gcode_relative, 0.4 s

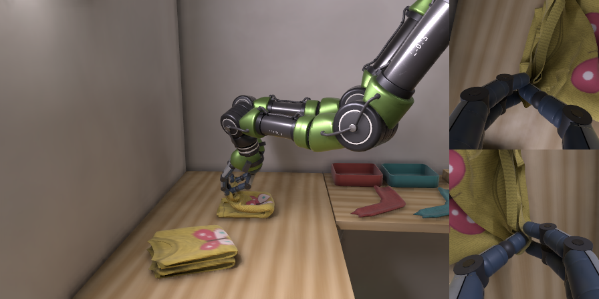R 645 -202 80, 39 28 -88, 89 12 44, 0, tips 0 -5 145, 12 7 147, -12 7 145. L 622 -79 85, 48 -19 -85, -85 -34 -41, 0, tips 0 3 144, 12 -3 147, -12 -9 147. Base. Camera 283 991 467, 31 -92 -23, -95 -31 -3

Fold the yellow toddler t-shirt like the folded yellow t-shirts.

T1 G91 G1 X16.3 Y4.3 Z-9.3 A0.7 B2.5 C1.0 S0.0
T2 G91 G1 X13.9 Y3.9 Z-11.8 A-2.0 B2.9 C-1.0 S0.0
